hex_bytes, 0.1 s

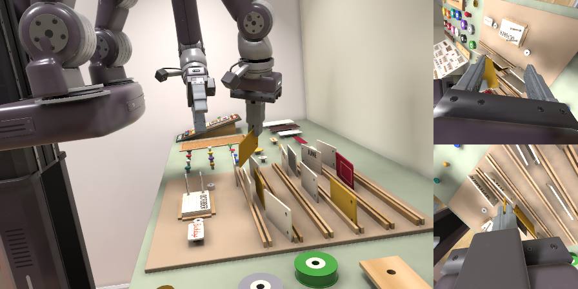R 66 149 718, -8 97 25, 87 19 -45, 2. L -54 123 790, 4 70 -71, -15 71 69, 70. Base. Camera 292, -3 23 97, 99 12 0

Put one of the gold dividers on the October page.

7ED7C580C8508558D2FED8038018057FD80586640C800800800
